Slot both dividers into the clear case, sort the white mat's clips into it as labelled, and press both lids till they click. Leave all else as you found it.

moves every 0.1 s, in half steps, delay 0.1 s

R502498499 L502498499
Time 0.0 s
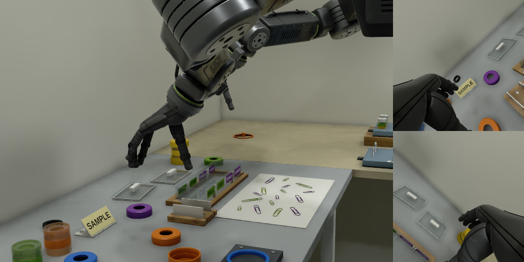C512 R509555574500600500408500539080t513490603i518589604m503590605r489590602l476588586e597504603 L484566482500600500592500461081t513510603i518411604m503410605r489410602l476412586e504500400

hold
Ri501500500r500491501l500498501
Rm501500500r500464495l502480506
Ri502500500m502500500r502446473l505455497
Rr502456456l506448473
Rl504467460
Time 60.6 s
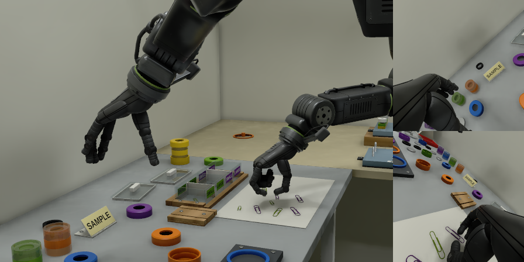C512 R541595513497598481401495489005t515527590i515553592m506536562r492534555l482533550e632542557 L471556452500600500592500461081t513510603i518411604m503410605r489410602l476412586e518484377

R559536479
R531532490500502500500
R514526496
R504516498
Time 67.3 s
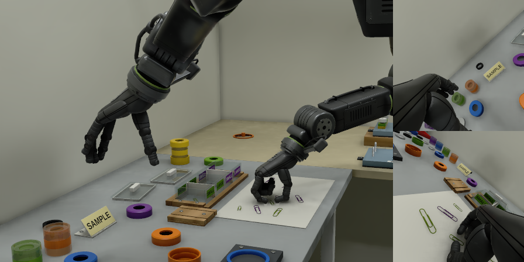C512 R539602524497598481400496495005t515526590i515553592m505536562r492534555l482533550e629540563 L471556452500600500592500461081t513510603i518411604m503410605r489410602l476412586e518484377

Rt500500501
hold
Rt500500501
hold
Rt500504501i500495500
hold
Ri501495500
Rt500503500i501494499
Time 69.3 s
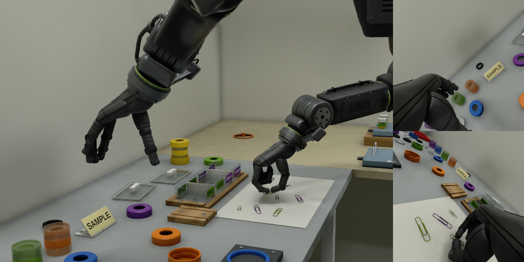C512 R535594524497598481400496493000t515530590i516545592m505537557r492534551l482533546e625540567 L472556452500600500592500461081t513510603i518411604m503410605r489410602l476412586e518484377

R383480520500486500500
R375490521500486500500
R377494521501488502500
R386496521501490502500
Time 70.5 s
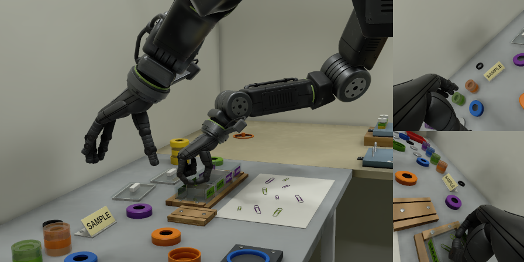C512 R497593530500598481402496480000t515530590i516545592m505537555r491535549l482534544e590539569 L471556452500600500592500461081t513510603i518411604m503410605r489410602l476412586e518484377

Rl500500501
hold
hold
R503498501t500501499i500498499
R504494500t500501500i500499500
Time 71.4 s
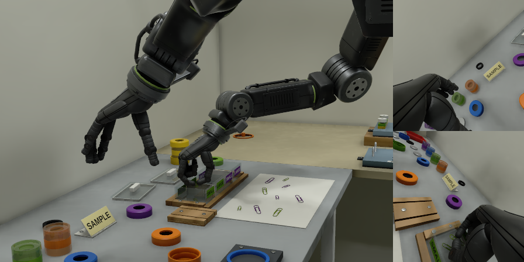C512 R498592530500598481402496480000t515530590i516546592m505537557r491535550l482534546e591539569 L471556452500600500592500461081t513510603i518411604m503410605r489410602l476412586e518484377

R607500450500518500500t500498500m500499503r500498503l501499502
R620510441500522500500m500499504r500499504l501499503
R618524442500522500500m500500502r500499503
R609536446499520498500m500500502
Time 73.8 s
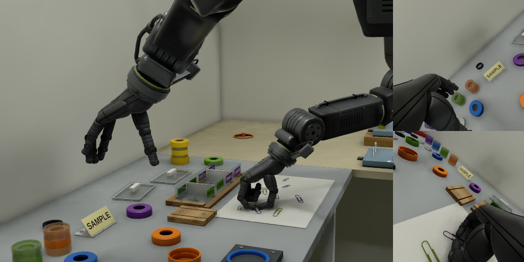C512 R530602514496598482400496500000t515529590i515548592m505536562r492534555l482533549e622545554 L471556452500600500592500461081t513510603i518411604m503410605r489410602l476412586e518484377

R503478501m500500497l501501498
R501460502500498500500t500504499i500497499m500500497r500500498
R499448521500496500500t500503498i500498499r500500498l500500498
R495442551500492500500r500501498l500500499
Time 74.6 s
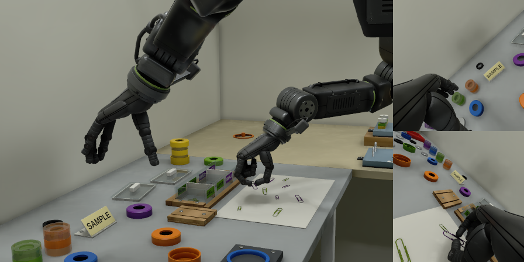C512 R528591528497598482400496494000t515529590i515547592m505536557r492535550l482534546e620538573 L471556452500600500592500461081t513510603i518411604m503410605r489410602l476412586e518484377

R483498643500486500500
R481498642500486500500
R468498634500488500500
R456498622500490500500t500504498i500497499
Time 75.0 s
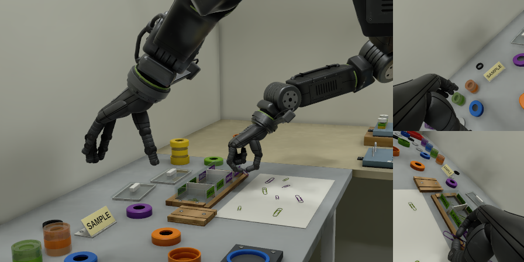C512 R526591549499598481401496486000t515529590i515547592m505536557r492535550l482534546e617528586 L471556452500600500592500461081t513510603i518411604m503410605r489410602l476412586e518484377

R449498602500492500500t500505498
R452498576500494500500i501496498m500501499r500500499l500501499
R465502548500496500500m500501498
R482510522i501495497r500501498
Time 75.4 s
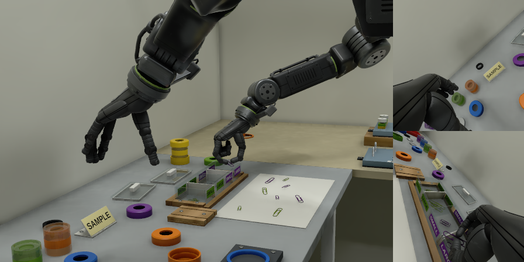C512 R518591567500598481402496481000t514530590i515547592m505537557r492535550l482534545e608521593 L471556452500600500592500461081t513510603i518411604m503410605r489410602l476412586e518484377

R494518507t501505498l500500499
R500522500t501504498i501496498
R502518499t501503498m500500501r500500501l500500501
Rr500499502
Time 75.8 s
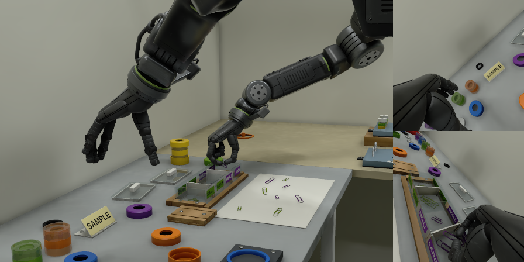C512 R515594570500598481402496480000t515529590i516547592m505537555r492536548l482534544e605522593 L472556452500600500592500461081t513510603i518411604m503410605r489410602l476412586e518484377

Ri500497498m500499502
Rl501499501
hold
hold
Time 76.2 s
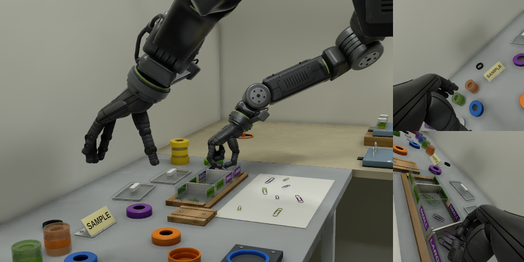C512 R515595570500598481402496480000t515529590i515547592m505537557r492535550l482534546e605522592 L471556452500600500592500461081t513510603i518411604m503410605r489410602l476412586e518484377

R502496499t500502499i500498499
R502494499t500500501i501500500l500501500
R505482497t500499500i500501500
R513472490t500498500i500502500
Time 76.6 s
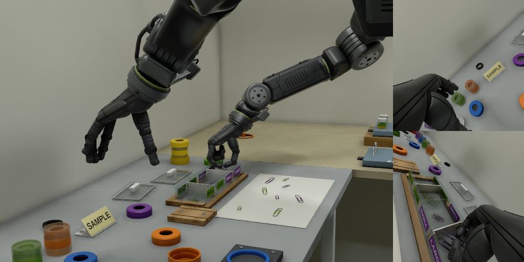C512 R515594570500598481402496480000t515529590i515547592m505536557r492535550l482534546e605522592 L471556452500600500592500461081t513510603i518411604m503410605r489410602l476412586e518484377

R533474467500504500500t500497500i499504500
R557484442500508500500i499504500m500500503r500500502l500499502
R578494421500512500500m500500504r500500503
R590498409500512500500m500500504l500499502
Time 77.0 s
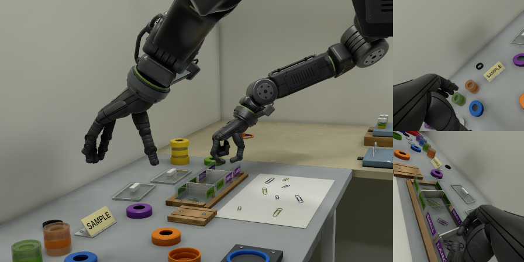C512 R521591564500598481402496483004t515527590i515551592m505536558r492535551l482534547e613522593 L471556452500600500592500461081t513510603i518411604m503410605r489410602l476412586e518484377

R594504405500514500500l500499502
R595510402499514503500m500500502r500500502
R593516403499514503500
R594520405500514500500l501500501
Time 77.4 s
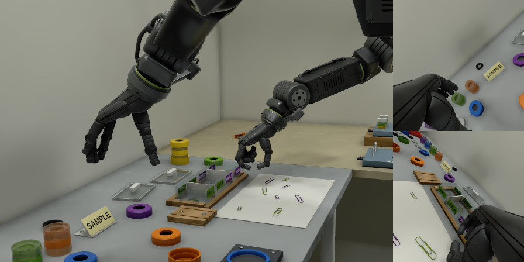C512 R534591550498598481401496490005t515526590i515552592m505536561r492535554l482533549e624525587 L472556452500600500592500461081t513510603i518411604m503410605r489410602l476412586e518484377

R590524409500512500500r500499501
R582528417500512500500
R562532435
R545536454500506500500
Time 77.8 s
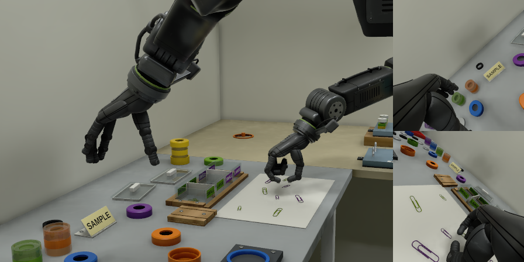C512 R549595535496598481400496497005t515526590i515552592m506536562r492534555l483533550e639529574 L472556452500600500592500461081t513510603i518411604m503410605r489410602l476412586e518484377

R525532477
R511526490
R504518498
R502512499
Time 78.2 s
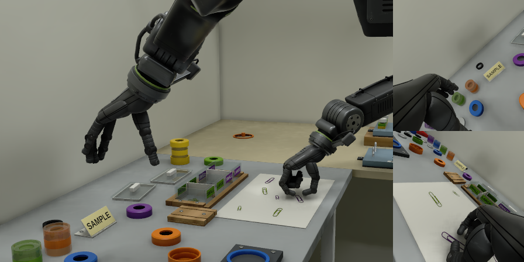C512 R555600529496598482400496500005t515526590i515552592m506536562r492534555l483533550e644531567 L471556452500600500592500461081t513510603i518411604m503410605r489410602l476412586e518484377

R503506501
Rt499500500
hold
Ri500500499
hold
Rt499500501
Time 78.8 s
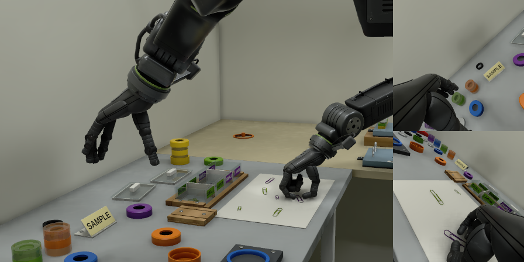C512 R555602529496598482400496500005t515526590i515552591m506536562r492534555l483533550e643532566 L471556452500600500592500461081t513510603i518411604m503410605r489410602l476412586e518484377

Rt500504500i501495500
R501502502
hold
Rt499502500i500495500
Rt500499500i500498499
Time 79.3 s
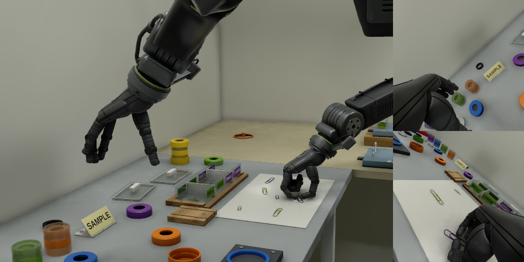C512 R555602529496598481400496500000t515529590i516549592m506536562r492534555l483533550e643532566 L472556452500600500592500461081t513510603i518411604m503410605r489410602l476412586e518484377

Rt500503499i501496498m500500498r500500498l500500498
R503500501m500500497
R503492501i501496498r500500497
R503480501m500500497l500500498
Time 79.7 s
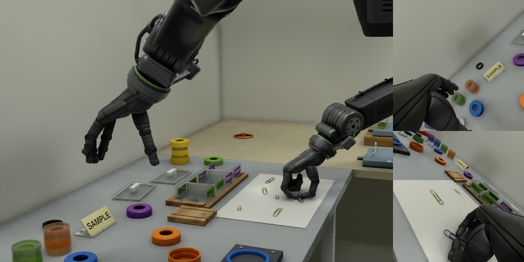C512 R555602529496598482400496500000t515529590i516547592m506536560r492534554l482533548e643532566 L471556452500600500592500461081t513510603i518411604m503410605r489410602l476412586e518484377

R501462502500498500500m500500497r500500498
R490450511500496500500t500502499i500498499r500500498l500500498
R469444532500492500500m500501498r500501498l500501499
R446452559500490500500
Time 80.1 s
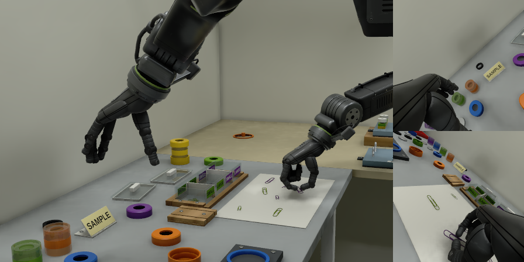C512 R553595531496598482400496498000t515529590i516547592m506536557r492534551l482533546e642530571 L472556452500600500592500461081t513510603i518411604m503410605r489410602l476412586e518484377

R425466580500488500500
R411482593500486500500
R407492599500486500500
R404496601500486500500
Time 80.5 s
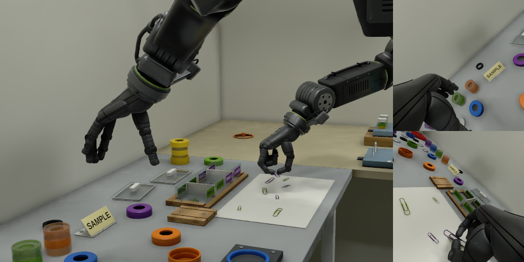C512 R539591545498598481401496490001t515529590i516547592m506537556r492534550l482534546e629526585 L471556452500600500592500461081t513510603i518411604m503410605r489410602l476412586e518484377

R406498602500488500500
R409498598501488502500
R413498592501488502500t500503498i500497499m500500501
R424496578499490503500t500504498
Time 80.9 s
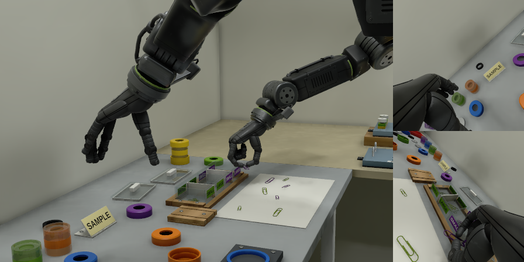C512 R525591560500598482401496483001t515529590i516547592m506537556r492534550l482534546e617522592 L471556452500600500592500461081t513510603i518411604m503410605r489410602l476412586e518484377

R440496561t501505498i501496498m500500499r499501499l500501499
R462500540500496500500
R482510522i501495497m500500498r500501498l500501499
R495518509l500500499
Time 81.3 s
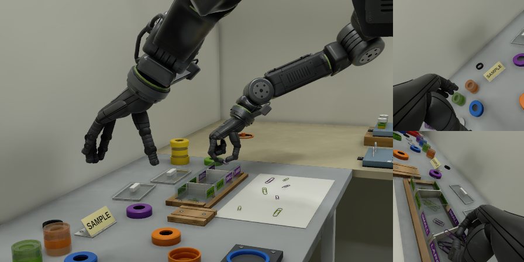C512 R515591570500598481402496479000t515530590i516547592m506537555r491535549l482535545e605520594 L471556452500600500592500461081t513510603i518411604m503410605r489410602l476412586e518484377

R501520502t500503499i500496498
R502516499t500502499i500497498m500500501r500500501l501499500
R502510499l501499501
Rm500500502r500499502
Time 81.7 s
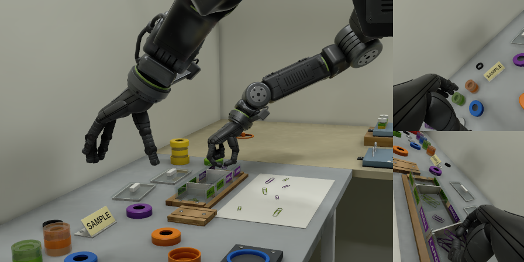C512 R515594570500598481402496479000t515529590i515547592m506537555r492535549l482534544e604521593 L472556452500600500592500461081t513510603i518411604m503410605r489410602l476412586e518484377

Rl500500501
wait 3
R502498499i500498499
R502494499t500501500i500499500
R505482496500502500500t500499500i500501500
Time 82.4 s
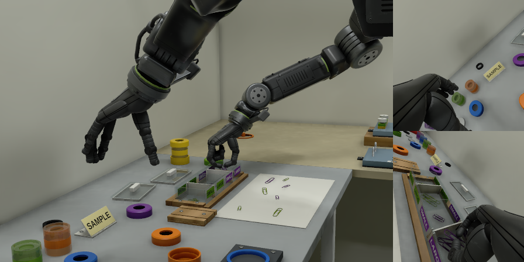C512 R515594570500598481402496479000t515529590i515547592m506537557r492535550l482534546e604521593 L471556452500600500592500461081t513510603i518411604m503410605r489410602l476412586e518484377

R512470488500506500500t500498500
R534474464500514500500t500497500i500502500
R557484438498520501500i499505500m500500502r500500502l500500501
R579498414498528501500m500499504
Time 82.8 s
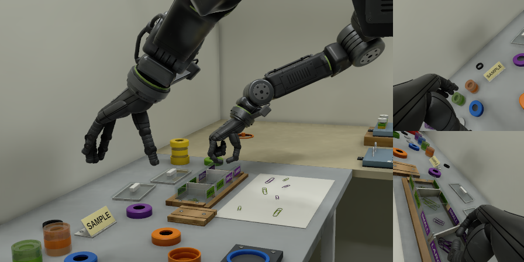C512 R518591567500598482401497484003t515527590i515549592m506537557r492535551l482534546e610521593 L471556452500600500592500461081t513510603i518411604m503410605r489410602l476412586e518484377

R587504404498532501500m500499504l500500501
R585520404501534502500m500500503r500500502l500500501
R575534416501530502500m500500502l500500501
R557548438501524502500l500500501
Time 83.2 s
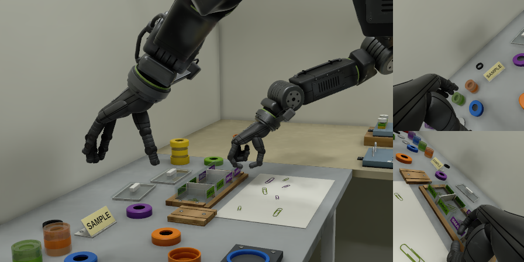C512 R530591553496598481400496499005t515526590i515553592m506536561r492534553l482534547e622526586 L472556452500600500592500461081t513510603i518411604m503410605r489410602l476412586e518484377

R537550461500514500500r500500502l500500501
R519542480r500499502l501499503
R507530492500502500500
R504518498l500500501
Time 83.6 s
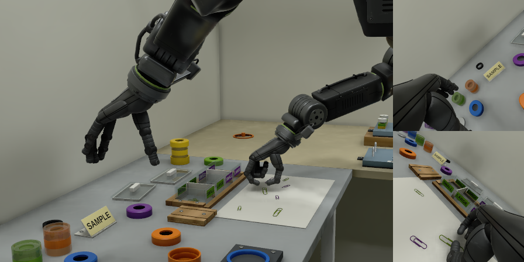C512 R537599545494598482401496510006t515526590i515553592m506536562r492534555l482533549e630533575 L471556452500600500592500461081t513510603i518411604m503410605r489410602l476412586e518484377

R503512501
hold
hold
R502502499l500499501
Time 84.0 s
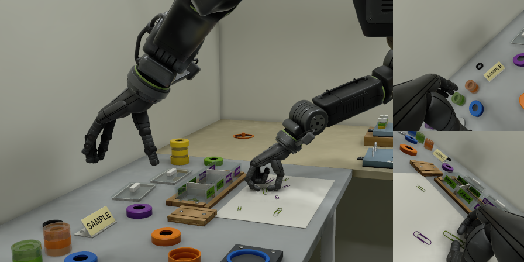C512 R537602545494598482401496510005t515526590i515553592m506536562r492533556l482533550e630534574 L471556452500600500592500461081t513510603i518411604m503410605r489410602l476412586e518484377

Rt499500501i500499500
Ri500499499
hold
Rt500504501i501495500
hold
Ri500495500
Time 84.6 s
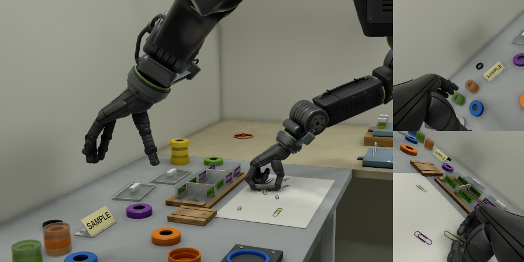C512 R538602544494598482401496510002t515528590i515550592m506536562r492533556l482532551e630534574 L472556452500600500592500461081t513510603i518411604m503410605r489410602l476412586e518484377

Rt500502500i501495500
Rt500499500i500498499l501500499
Rt500502498i501496497m500500498r500500498l501500498
R503498501m500500497
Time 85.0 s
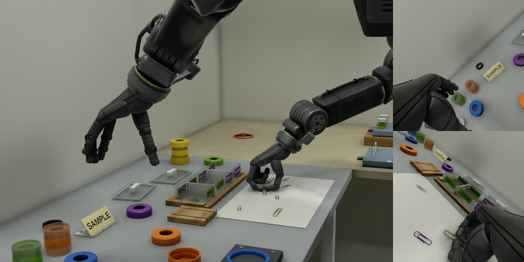C512 R537602544494598482401496510000t515529590i516547592m506536562r492533556l482532550e630534574 L471556452500600500592500461081t513510603i518411604m503410605r489410602l476412586e518484377

R503492501t500504499i501495498r500500497l501500498
R503480501i500496498m500500497l500500498
R500464500500496500500t500503499i500498499m500500497r500500498l500500498
R484450499500490500500r500500498
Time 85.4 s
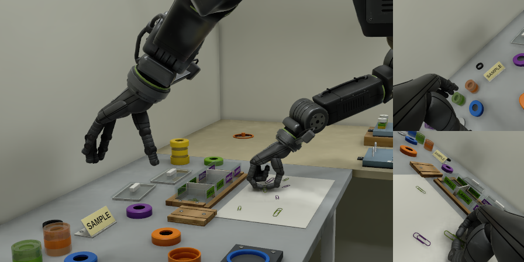C512 R537600545494598482401496510000t515529590i515547592m506536558r492533553l483532547e630534574 L471556452500600500592500461081t513510603i518411604m503410605r489410602l476412586e518484377

R453442498500482500500r499501499l500501499
R418450499500476500500
R388466498500470500500
R377482496500470500500
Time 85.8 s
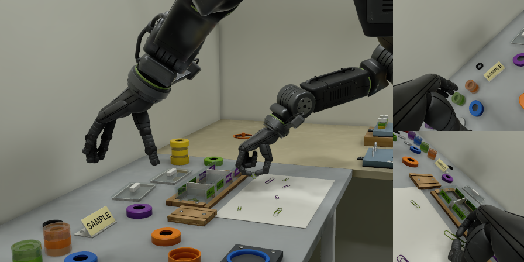C512 R529592544496598482400496500000t515529590i515547592m506536557r491534551l482533546e624532580 L472556452500600500592500461081t513510603i518411604m503410605r489410602l476412586e518484377

R377492496500470500500
R393494498500474500500i500497499r500501499
R415496498501480502500m500501500
R444500498t501504498i501496498m500501499l500501499
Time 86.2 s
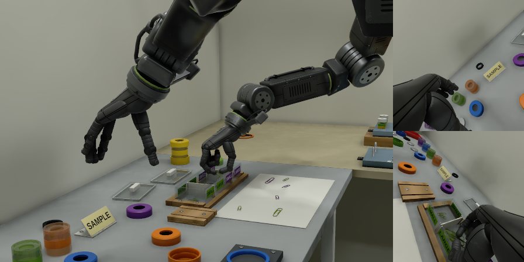C512 R509591544500598481402496483000t515529590i515547592m506536557r491535551l482533546e602532582 L471556452500600500592500461081t513510603i518411604m503410605r489410602l476412586e518484377

R471510498i501495497r500501498
R491516500t501503499i501496498
R500520500t500503499i501497498r500500499
R503516501m500500501r500499501
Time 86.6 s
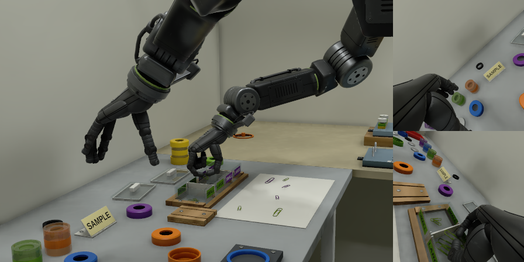C512 R503592544500598481402496480000t515529590i516547592m506537556r491536549l482534545e594532581 L471556452500600500592500461081t513510603i518411604m503410605r489410602l476412586e518484377

R503510501i500497499
hold
hold
hold
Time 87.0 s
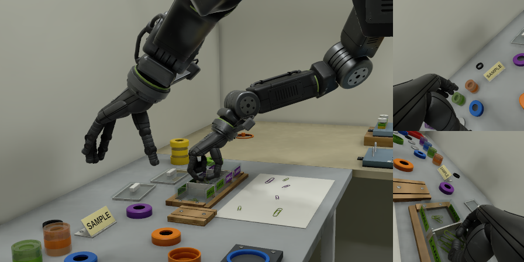C512 R503594544500598482402496480000t515529590i515547592m506537556r492535550l482534545e594533580 L471556452500600500592500461081t513510603i518411604m503410605r489410602l476412586e518484377

Rt500501500i500498499
R502494499t500499500i500500499
R504482500i500501500
R513472498500504500500t500498500i500502500
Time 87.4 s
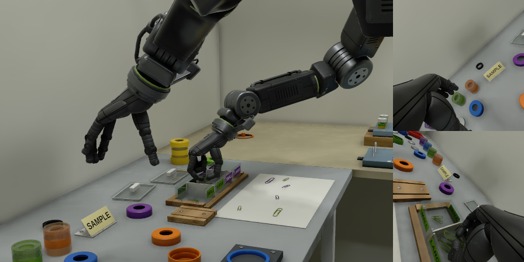C512 R503594543500598482402496480001t515529590i515547592m506537556r492535550l482534545e594533580 L471556452500600500592500461081t513510603i518411604m503410605r489410602l476412586e518484377

R540474490500510500500t500496500i499506500m500500501r500500501l500500501
R571484482499516498500t500498500i499505500m500499503r500500502l500499502
R600494473497522499500m500499504r500500503l500499503
R616502469498526501500m500500504l501499502
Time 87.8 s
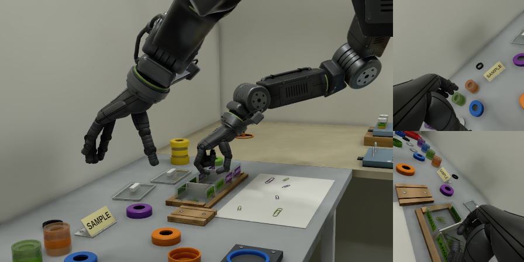C512 R512590541499598481401496487006t515526590i515553592m506536559r492534552l482534547e604533581 L471556452500600500592500461081t513510603i518411604m503410605r489410602l476412586e518484377

R622512467500528500500l501499502
R622520469500528500500r500500502l500500501
R614530470500528500500m499500501l500500501
R604536471500524500500l500500501
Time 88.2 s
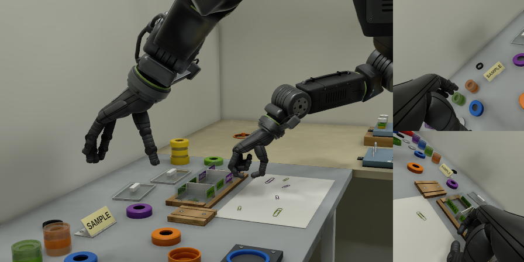C512 R532593536495598481400496504006t515526590i515553592m506537562r492534554l482533549e625535574 L472556452500600500592500461081t513510603i518411604m503410605r489410602l476412586e518484377

R578540478499518498500r500499501
R553540486
R528534493500506500500
R512526497500502500500
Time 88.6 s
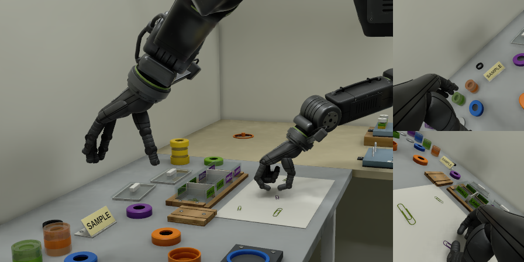C512 R542599533494598481401496512006t515526590i515553592m505537562r492534555l482533550e634536568 L472556452500600500592500461081t513510603i518411604m503410605r489410602l476412586e518484377

R506518499
R502512499
hold
hold
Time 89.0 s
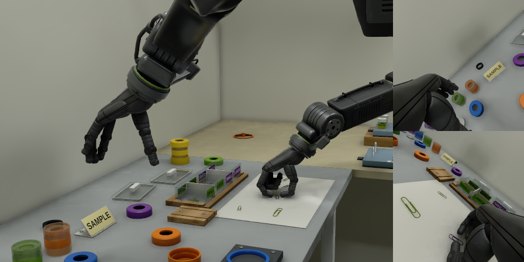C512 R543602533494598482401496512006t515526590i515553592m505537562r492533555l482533550e635536566 L471556452500600500592500461081t513510603i518411604m503410605r489410602l476412586e518484377

R503502501i500499499
hold
hold
Rt500504501i501495500
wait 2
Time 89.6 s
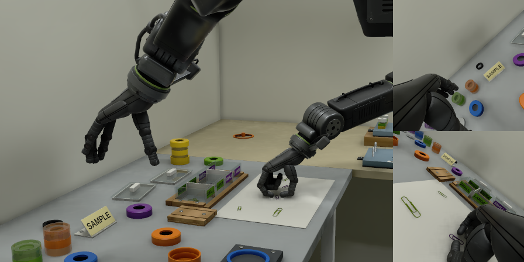C512 R543602533494598482401496512001t515529590i516549592m505537562r492533555l482533550e635536566 L472556452500600500592500461081t513510603i518411604m503410605r489410602l476412586e518484377

Rt499502500i500495500
Rt499502500i500495500
Rt499503500i500495500
Rt500500499i500498499
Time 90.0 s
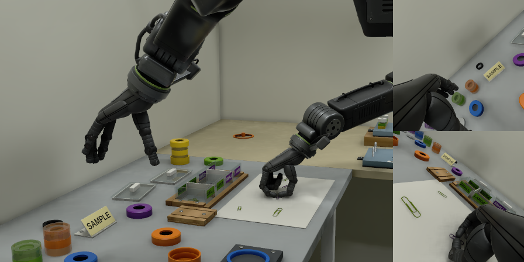C512 R543602533494598482401496512000t515531590i516546592m505537562r492533555l482533550e635536566 L471556452500600500592500461081t513510603i518411604m503410605r489410602l476412586e518484377

Rt501503498i501496497m500500498r500500498l500500499
R502500499m500500497l501500498
R502492499t501504499r500500497
R502480499t500504499m500500497l501500498
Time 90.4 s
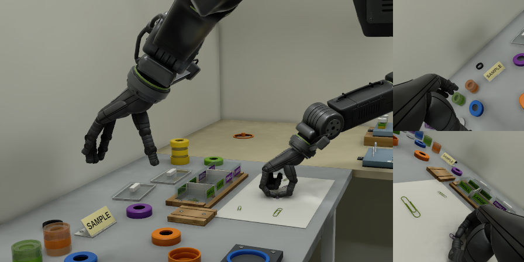C512 R543602533494598482401496512000t515530590i516545592m505537560r492533554l482533548e635536566 L471556452500600500592500461081t513510603i518411604m503410605r489410602l476412586e518484377

R503464501500496500500t500503499i500497499r500500498l500500498
R489452510500492500500m500500498r500501498
R470446525500486500500l500501499
R443452543500480500500
